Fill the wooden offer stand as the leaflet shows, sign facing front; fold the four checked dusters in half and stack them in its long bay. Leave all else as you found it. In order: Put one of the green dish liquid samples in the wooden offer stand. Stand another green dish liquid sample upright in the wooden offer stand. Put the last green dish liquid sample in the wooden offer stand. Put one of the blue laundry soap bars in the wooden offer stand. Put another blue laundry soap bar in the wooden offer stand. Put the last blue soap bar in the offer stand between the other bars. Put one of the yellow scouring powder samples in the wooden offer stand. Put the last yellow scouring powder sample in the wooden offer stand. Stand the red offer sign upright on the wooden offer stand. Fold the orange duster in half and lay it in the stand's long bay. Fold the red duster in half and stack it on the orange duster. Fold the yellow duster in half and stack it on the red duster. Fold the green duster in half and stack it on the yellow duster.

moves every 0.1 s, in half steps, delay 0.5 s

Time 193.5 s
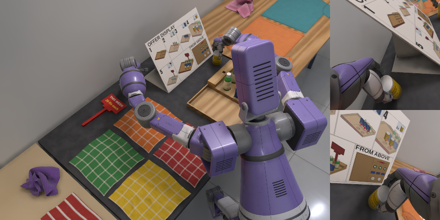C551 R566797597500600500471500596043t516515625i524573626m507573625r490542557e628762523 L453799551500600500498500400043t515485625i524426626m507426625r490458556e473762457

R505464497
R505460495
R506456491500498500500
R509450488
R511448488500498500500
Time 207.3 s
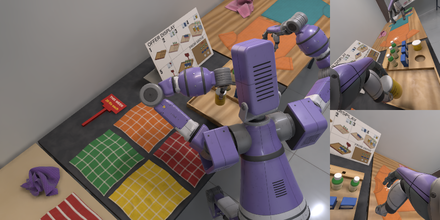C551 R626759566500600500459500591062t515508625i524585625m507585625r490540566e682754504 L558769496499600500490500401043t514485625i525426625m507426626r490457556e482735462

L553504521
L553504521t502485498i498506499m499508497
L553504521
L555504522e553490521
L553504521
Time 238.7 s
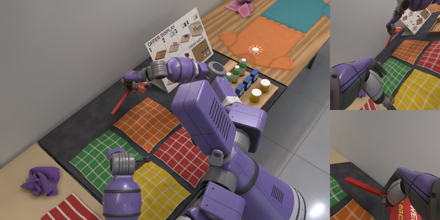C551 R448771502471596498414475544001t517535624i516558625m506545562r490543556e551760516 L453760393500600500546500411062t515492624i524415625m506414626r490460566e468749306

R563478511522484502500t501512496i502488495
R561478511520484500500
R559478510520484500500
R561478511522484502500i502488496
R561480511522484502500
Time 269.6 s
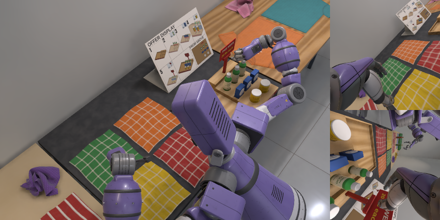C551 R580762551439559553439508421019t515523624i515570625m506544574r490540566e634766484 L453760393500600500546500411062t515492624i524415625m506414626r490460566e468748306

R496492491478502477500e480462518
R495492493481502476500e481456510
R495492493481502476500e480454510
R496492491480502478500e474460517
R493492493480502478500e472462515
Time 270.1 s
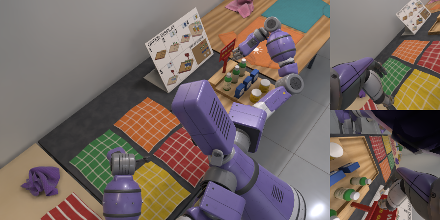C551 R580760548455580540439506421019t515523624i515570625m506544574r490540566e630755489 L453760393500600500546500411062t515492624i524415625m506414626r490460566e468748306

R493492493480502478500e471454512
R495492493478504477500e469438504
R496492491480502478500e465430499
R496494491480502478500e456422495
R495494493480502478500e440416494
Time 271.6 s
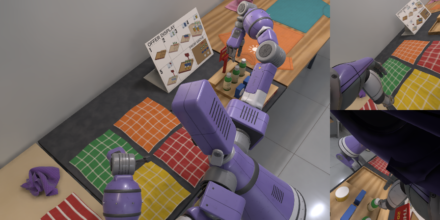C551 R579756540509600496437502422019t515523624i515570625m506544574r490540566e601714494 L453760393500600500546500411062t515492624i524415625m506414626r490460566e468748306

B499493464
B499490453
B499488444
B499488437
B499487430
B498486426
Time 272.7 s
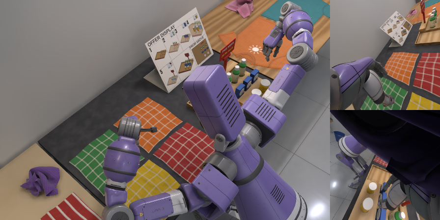C551 R626756538507600493418502443019t515523624i515570625m506544574r490540566e631714489 L464760433500600500519500402062t515492624i524415625m506414626r490460566e455748341

B499489446
B499491455
B499494467
B500496478
hold
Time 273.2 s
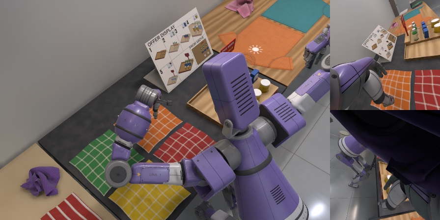C551 R666756526505600492406502466019t515523624i515570625m506544574r490540566e662714474 L483760464500600500494500400062t515492624i524415625m506414626r490460566e451748381

hold
hold
hold
hold
R500500500
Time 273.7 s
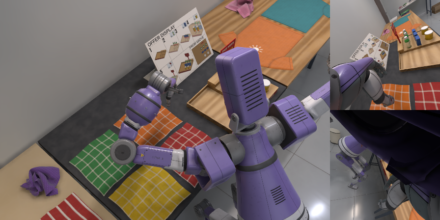C551 R688756513504600491402502481019t515523624i515570625m506544574r490540566e677714463 L498760480500600500479500402062t515492624i524415625m506414626r490460566e454748403

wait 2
Li500499500
Lt500504501i499494501m500497500r500501504
Lt500511501i498489501m499491501r500501521
Lt501517499i497484499m498484500r498478548
Lt501515498i498486498m498483500r496442551
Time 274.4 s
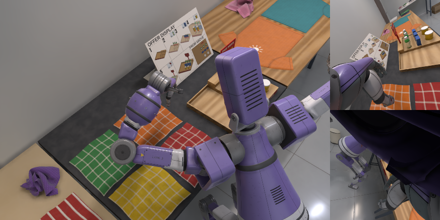C551 R688756513504600491402502481019t515523624i515570625m506544574r490540566e676714463 L498760480500600500478500402062t515492624i524415625m506414626r490460566e454748404

Lm498488499r497440533
Li500496499r500459508
Lr501481498
Lr501490498
Lr500494499
Rt500498501i500503501m500500502
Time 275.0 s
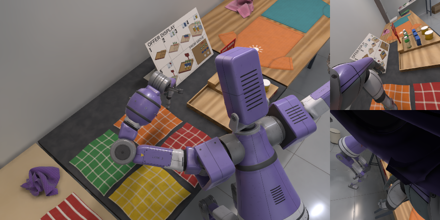C551 R688756513504600491402502481019t515523624i515570625m506544574r490540566e677714463 L498760480500600500478500402096t515510624i521396625m505397626r487425622e454748404

Rt500489502i501513502m499501515r500499508
Rt500477501i501525501m498518538r499505532
Rt500470498i504528498m496549546r497536553
Rt500475497i502522497m498558534r498564545
Ri504512497m500539513r499560522
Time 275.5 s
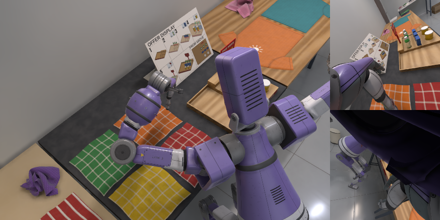C551 R688756513504600491402502481019t515523624i515570625m506544574r490540566e677714463 L498760480500600500478500402096t515512623i521394624m504394625r488393622e454748404

Rm501520501r500530502
Rm501509500r500512498
Rm500506500
hold
R498500500t500509501i501496500m500494499r500494500 L498500500t500491501i500509501m500505500r500505500
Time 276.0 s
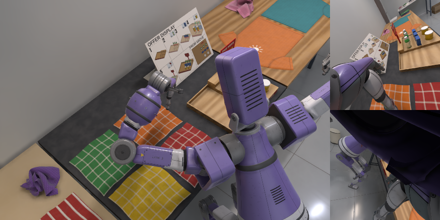C551 R688756513504600491402502481093t515491624i518604625m503593626r488585623e677714463 L498760480500600500478500402096t515512623i521394624m504394625r488393622e454748404

R492500500500502500500t500515501i501491500m500488499r500488500 L495502503500502500500t500486501i500514501m500511500r500511500
R484500501t500515501i500491500m500488500r500488500e507504485 L489504504500504500500t500485501i500514501m500512500r500512500
R471502502502504500500t500513500i500494498m500488500r500488500e513508478 L482506507500506500500t500488500i500512500m500512500r500512500
R461504502502506500500t500512500i500492499m500487500r500488500e514510472 L474508509500510500500t499488500i500512500m500512500r500512500
R451502502502508500500t500507500i500489500m500488500r500488500e517512469 L467512514500514500500t499494500m500512500r500512500
R442502504504510503500t500505500i500494500m500495500r500495500e521518468 L462512515500514500500t500495500m500505500r500505500
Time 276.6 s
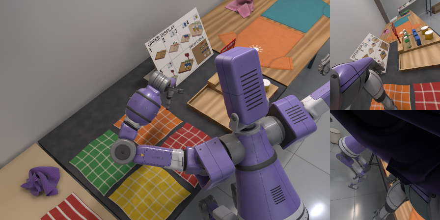C551 R688756513504600491402502481096t515490623i521602626m504605625r488605622e676714463 L498760480500600500478500402096t515510624i521397625m504395625r488394622e454748403

R438502505504512503500i500495500m500496500r500496500e522522472 L460514516500514500500t500497500m500505500r500505500
R436502505504512501500t500503500i500499500m500499500e521526476 L458514516500516500500i500502500m500500499
R434502505504510503500t501511499i500494500m500496500e520530482 L458514516500516500500t500501500i500501500m500502500r500501500
R434502505504510503500t500502500i500498500m500499500e521532488 L456514517500516502500t500498500i500502500r500501500
R436502505504510503500t500498500e520534494 L459514518500516502500t501493499i500504499m500503500
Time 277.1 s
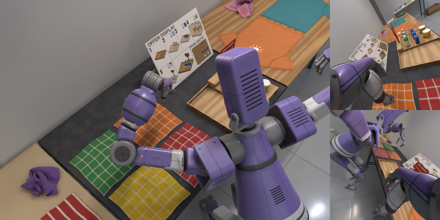C551 R679756514504600492401503485059t515511624i521586625m504584625r488584622e680716457 L492762482500600500471500404058t515489624i521418625m504414625r488414622e454751403

R436504505504512503500e518536500 L462516517500514500500t500499500i500499500m500501500
R436504503504512503500e517538506 L462518517500512500500m500501500
R434502503504510501500e516540511 L464518515500510500500
R436502503504508501500e513536517 L470520516502508500500
R434502501504506503500e507522516 L472524517502508500500
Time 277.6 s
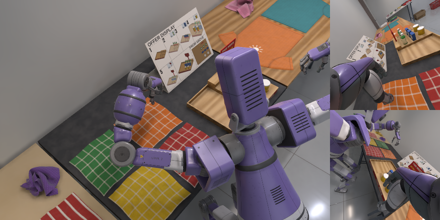C551 R663757515502600495400502495047t515518624i521580625m504580625r488581622e685723451 L482765486500600500458500409053t515488624i521420625m504418625r488418622e453753404

R437502497e500502510 L474524517500506500500
R438502491502498502500 L474524517500504500500
R435502487502494502500 L474526517500504500500
R436502485502490500500 L474524515500504500500
R436502483500488500500 L472524515500506500500
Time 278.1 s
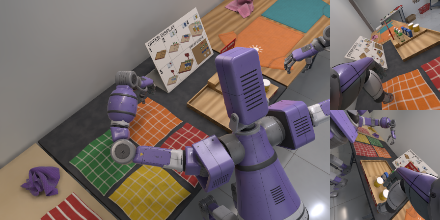C551 R645758516501600498400501505051t515514624i521580625m504580625r488581622e689733454 L471770491500600500448500415051t515486624i521420625m504420625r488419622e453756407

R439502481500486502500 L474524517502506500500
R437502479500486502500e493516543 L474524517502506500500
R439502479500486502500 L474524515
R439500481500486502500 L474526517500504502500
R439500481500486500500 L476524516500506502500
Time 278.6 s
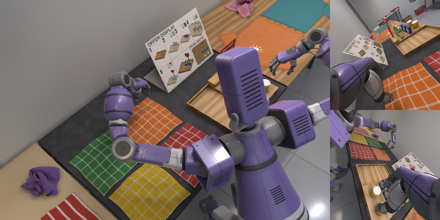C551 R626758514501600500400501502051t515514624i521580625m504580625r488581622e689733458 L464777496501600500443501418051t515486624i521420625m504420625r488419622e454758411

R439502479500486500500 L479524512500504500500
R437502479500486502500 L483526511500502500500
R437502481500486502500 L488526508500502500500
R440502482500486502500e468468526 L493524507
R442500482500488502500e469480532 L495524503
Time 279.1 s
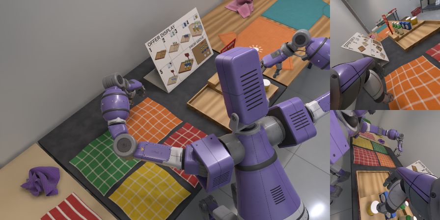C551 R611759509500600500400500491051t515514624i521580625m504580625r488581622e686733469 L457784500501600501439501421051t515486624i521420625m504420625r488419622e455760416

R448500483500488502500e471486533 L498526502
R456502487500490500500e473490531 L498526502
R465502491500492502500e479494522 L498526502
R479500494e487496512 L498526500
R489498496500498500500 L498524500
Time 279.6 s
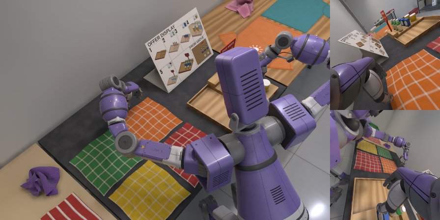C551 R592759502501600500403501476051t515514624i521580625m504580625r488581622e677722475 L452791503501600500437501423051t515486624i521420625m504420625r488419622e455763419

L500524502
L500524502
L500518502
L500512500
L500510500
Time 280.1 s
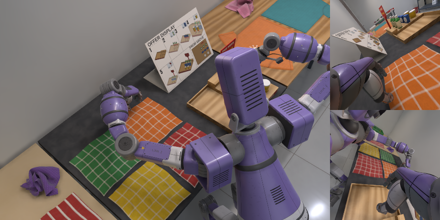C551 R581759499500600500405500468051t515514624i521580625m504580625r488581622e670719482 L452798503501600500437501423051t515486624i521420625m504420625r488419622e455766419

hold
hold
L500500500
hold
hold
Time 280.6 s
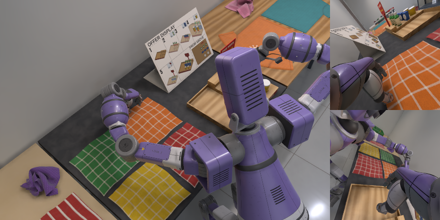C551 R581759499500600500405500468051t515514624i521580625m504580625r488581622e670719482 L451803504501600500437501423051t515486624i521420625m504420625r488419622e455768419

hold
R504500503500502502500
R509498506499504504500
R516494510501506506500
R522490513501508506500e523520488
R529490516498510508500e528526485
R533492519498512512500e532536484
R537492520497514514500e535550487
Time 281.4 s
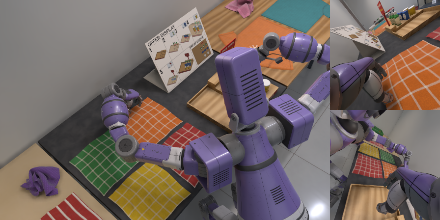C551 R581759499499600500405499469051t515514624i521580625m504580625r488581622e670719482 L451804504501600500437501423051t515486624i521420625m504420625r488419622e456768419

R537494520495514513500e535558491
R535498519495512515500e529564496
R531500517494508517500e524572501
R525504515492506519500e519580508
R514508513490502518500e509580516
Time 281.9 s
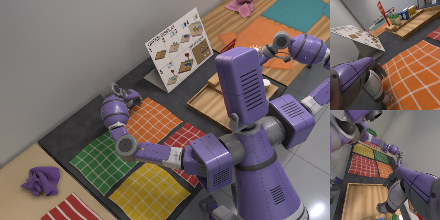C551 R588757503490600499403490478051t515514624i521580625m504580625r488581622e677727479 L451804504501600500437501423051t515486624i521420625m504420625r488419622e456768419

R502510511490498518500e498584530
R491512506490492516500e484580540
R477512501491488512500e469570549
R464508499494484511500e455564558
R451504492494480507500e444554564
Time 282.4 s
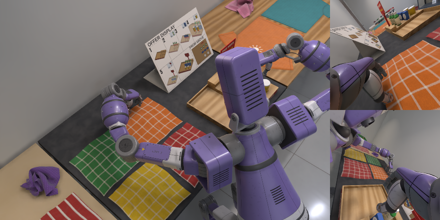C551 R595756508476597495404475487051t515514624i521580625m504580625r488581622e685746478 L451804504501600500437501423051t515486624i521420625m504420625r488419622e456768419

R442500486497476504500e433538568
R433496480502474500500e422522570
R426494474505474495500e419506567
R419492465506476491500e413488564
R419492459508478489500e411478557
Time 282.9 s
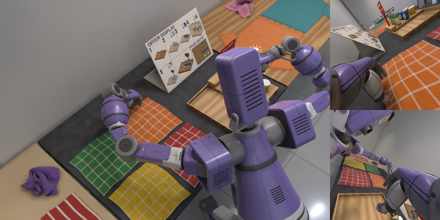C551 R589759508462591483411459480051t515514624i521580625m504580625r488581622e679767490 L451805504501600500437501423051t515486624i521420625m504420625r488419622e456768419

R423492456511480488500e413466547
R430492453513482484500e419456538
R436496452516484483500e425448529
R446498456515488485500e430452520
R455500460517490485500e438456514
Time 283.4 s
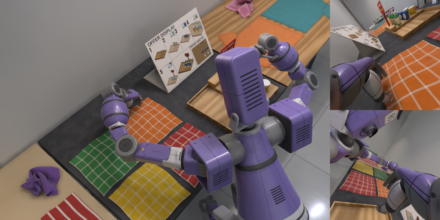C551 R572758502470593477416463461051t515514624i521580625m504580625r488581622e657771509 L451804504501600500437501423051t515486624i521420625m504420625r488419622e456768419

R464502466517492487500e447458508
R469504471515494489500e456462503
R476504477512494490500e463466501
R483502482509496494500e478474499
R490502490507498497500e484484499
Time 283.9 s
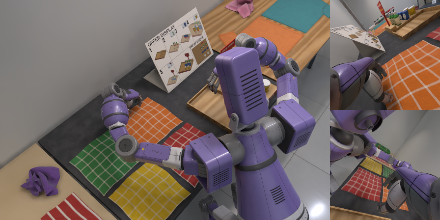C551 R553757489490599487420484442051t515514624i521580625m504580625r488581622e635760518 L451804504501600500437501423051t515486624i521420625m504420625r488419622e455768419

R495500495502500498500e496490499
Re498498500
Le500496498
hold
hold
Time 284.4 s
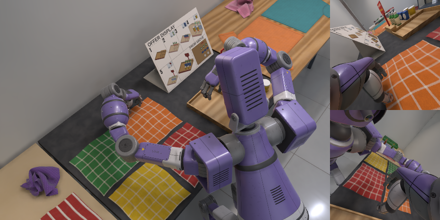C551 R547758483499600499422499437051t515514624i521580625m504580625r488581622e623750519 L451805504501600500437501423051t515486624i521420625m504420625r488419622e456768419

R496504499
R490506498
R480510496500498500500
R470514496500496500500
R460520494500496500500
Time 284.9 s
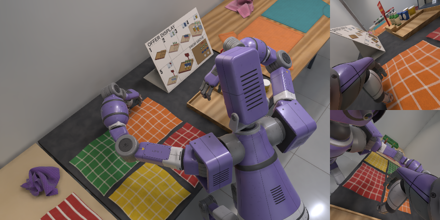C551 R546758482500600500422500437051t515514624i521580625m504580625r488581622e623748519 L451804504501600500437501423051t515486624i521420625m504420625r488419622e455768418

R455524493500494500500
R449528491500494500500
R447528491500494500500
R447526491500494502500
R445528491500494502500e456508495
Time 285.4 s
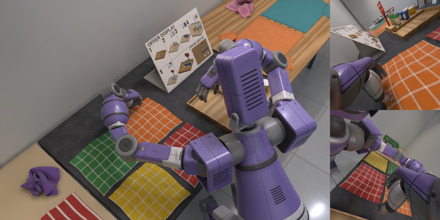C551 R541761481500600500423500436051t515514624i521580625m504580625r488581622e619749520 L451804504501600500437501423051t515486624i521420625m504420625r488419622e456768418

R447526491
R447528491502496500500
R445528489502494502500
R447528491500494502500
R447526491500494500500
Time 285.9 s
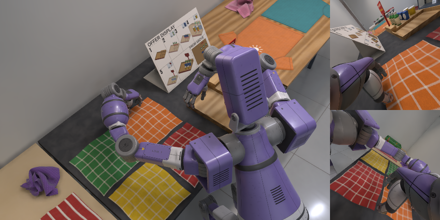C551 R527768479500600499427499431051t515514624i521580625m504580625r488581622e606752519 L451804504501600500437501423051t515486624i521420625m504420625r488419622e456768418

R447526491500494500500
R447528491500494502500
R447528491500494502500e459506481
R449528491
R453526492502496502500
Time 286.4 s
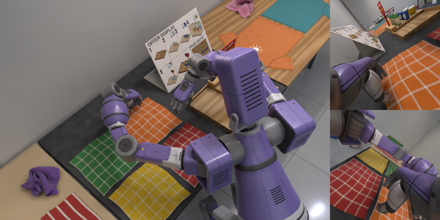C551 R512776477500600499431499428051t515514624i521580625m504580625r488581622e593755516 L451804504501600500437501423051t515486624i521420625m504420625r488419622e455768418

R460528494500496502500
R469528494500496500500
R478528496
R484526497e493500494
R488526498e496492497
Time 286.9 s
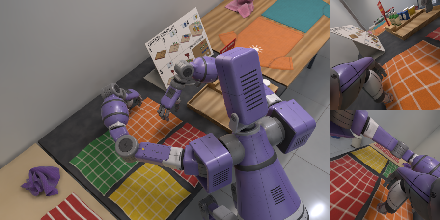C551 R498783474500600499434499425051t515514624i521580625m504580625r488581622e580757511 L451804504501600500437501423051t515486624i521420625m504420625r488419622e455768418

R490526498e500486500
R490528498e502488500
R492526500e498490498
R492526498e498490498
R492528498e496500497
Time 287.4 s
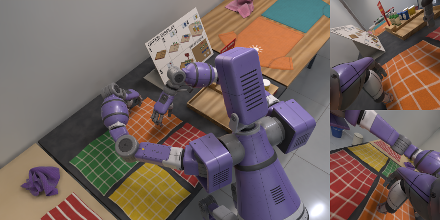C551 R491790473500600499436499423051t515514624i521580625m504580625r488581622e574760507 L451804504501600500437501423051t515486624i521420625m504420625r488419622e455768418

R490526498
R492522498
R494522499
R494516499
R496510499
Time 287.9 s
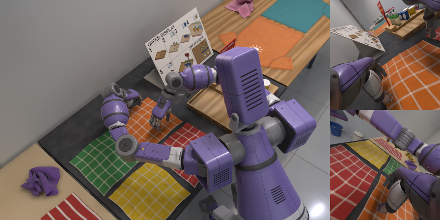C551 R488798472500600499436499423051t515514624i521580625m504580625r488581622e573757507 L451805504501600500437501423051t515486624i521420625m504420625r488419622e455768418

R498508500
hold
hold
hold
R500502500 L500502500
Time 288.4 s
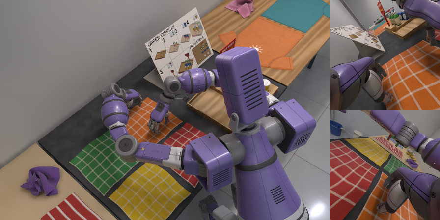C551 R486804472499600499436499423051t515514624i521580625m504580625r488581622e572760506 L451804504501600500437501423051t515486624i521420625m504420625r488419622e455768418

R500506500 L500506500
R500512500 L500512500
R500516500 L500516500
R500518500 L500518500
R498518500 L500518500
R498518500 L500518500
R500516500 L500516500
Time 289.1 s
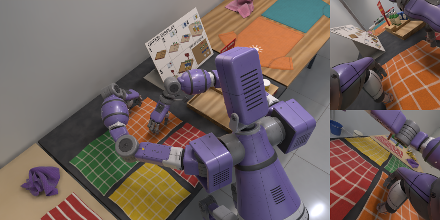C551 R486805472499600499436499423051t515514624i521580625m504580625r488581622e572761506 L451805504501600500437501423051t515486624i521420625m504420625r488419622e456768418

R500514500 L500514500
R500510500 L500510500
R500508498 L500508500
R500508500 L500508500
R500506500 L500506500
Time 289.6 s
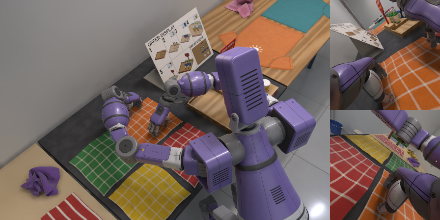C551 R486809472499600499436499423051t515514624i521580625m504580625r488581622e571764505 L451809504501600500437501423051t515486624i521420625m504420625r488419622e456770418

R500504500
hold
Rt500499500
Lt500501500
hold
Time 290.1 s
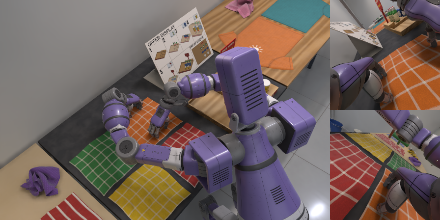C551 R486813472499600499436499423051t515514624i521580625m504580625r488581622e571766505 L451812504501600501437501423052t515486624i521420625m504420625r488419622e456771418

Rt500502500i500497500m500498500r500497500 Lt500497500i500503500m500503500r500503500
Rt500505500i500495500m500495500r500495500 Lt500495500i500505500m500505500r500505500
Li500505500r500505500
Ri500495500m500495500r500495500 Li500505500m500505500r500505500
Rt500505500i500495500m500495500r500495500 Lt500495500i500505500m500505500r500505500
Ri500495500m500495500r500495500 Li500505500m500505500r500505500
Rt500505500i500495500m500495500r500495500 Li500506500m500505500r500505500
Rt500506500i500495500m500495500r500495500 Lt500494500i500506500m500505500r500505500
Ri500494500m500495500r500495500 Li500506500m500505500r500505500
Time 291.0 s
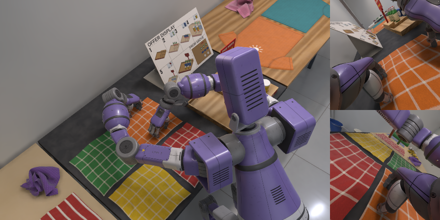C551 R486813472500600500436499423047t515514624i521577625m504576625r488576622e571766505 L451812504501600500437501423047t515486625i521424626m504424625r488423622e456771418

Rt500501500i500494500m500495500r500495500 Lt500493500i500506500m500506500r500505500
Ri500493500m500495500r500495500 L500506502t500498500i500506500m500506500r500505500
Ri500492499m500495500r500495500 Li500506500m500506500r500505500
Ri500497499m500495500r500495500 Lt500498499i500506499m500506499r500505500
Rm500495500r500495500 Li500507499m500507499r500505500
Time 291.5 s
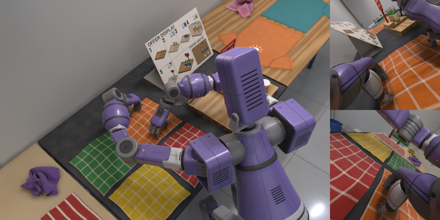C551 R486812472500600500436499423040t515515624i521572626m504569625r488569622e571766505 L451812504501600500437501423039t515484625i521431626m504429626r488431622e456771418

Rm500495500r500495500 Lm500507499r500505500
Rm500495500r500495500 L498506498500500500500i500504501r500505500
Rm500495500r500495500 Li500504501m500506500r500505500
Rm500495500r500495500 Li500505500m500506500r500506500
Rm500495500r500495500 Li500508498m500505500r500506500
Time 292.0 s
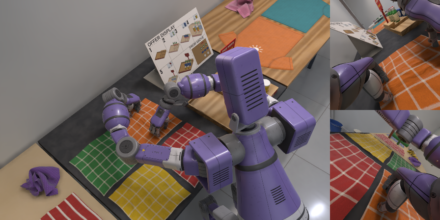C551 R486812471499600499436499423034t515516624i521568626m504561625r488561622e571766505 L451812504501600501437501423031t515484625i521440626m504435626r488439622e456771418

Rm500494500r500495500 Lm500506500r500506500
Rt501509500i500497500m500498499r500503500 Lm500504499
Rt501518497i500492498m500496497r500504500 Lt501488499i499503499
Rt502526494i500487496m500493496r500503500 Lt501478496i499508497m501506497
Rt502526493i499487496m500492497r500499500 Lt502473493i498512494m501507496
